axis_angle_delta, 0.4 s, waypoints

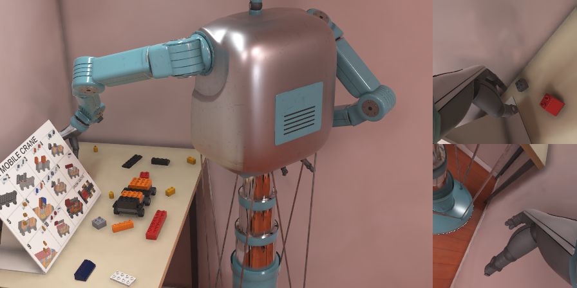R 93 -275 -11, -28 -30 -91, 87 33 -38, 96, tips 15 -12 123, 21 106 124, 4 106 125. L 507 441 81, -22 20 -95, -65 -76 0, 28, tips 15 -17 125, 15 -76 126, 6 -44 75. Base. Camera -1142 999 982, 72 -53 -45, -59 -80 -1

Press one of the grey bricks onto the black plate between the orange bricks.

right position: 0.0 0.0 0.0; thumb: 0.0 0.0 0.0; index: 0.0 0.0 0.0
left position: 1.3 3.6 -1.9; rotation: 0.02 0.04 -1.00 12.8; gripper: 2.8; thumb: 0.0 0.0 0.0; middle: 0.0 0.0 0.0
base: 0.0 0.0 0.0
